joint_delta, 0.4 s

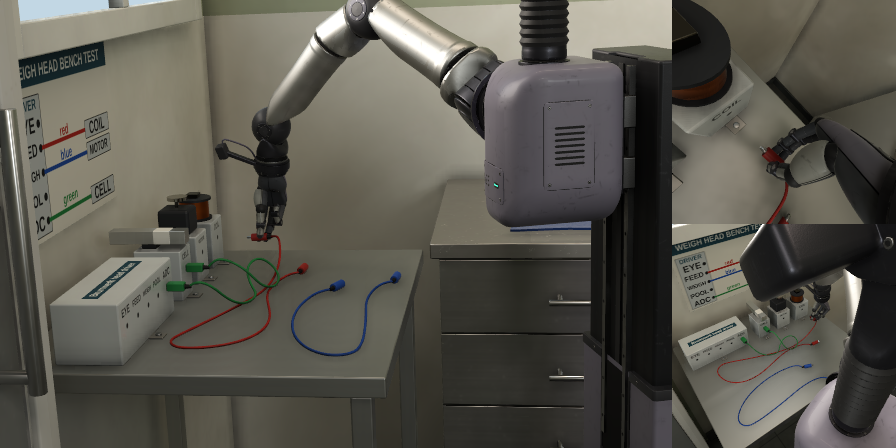R joints 140 43 -28 83 -26 -35 81, 406 -519 935, 24 41 -88, -27 -84 -47, 8, tips 12 29 104, 19 49 105, 6 49 105, -8 36 47. Torso joints 825. Base. Camera 571 1466 1418, -15 -96 -23, -99 16 -5

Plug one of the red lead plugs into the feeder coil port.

R425511566396523463503492t503524490i499488495m498490495r500500500 B500500500
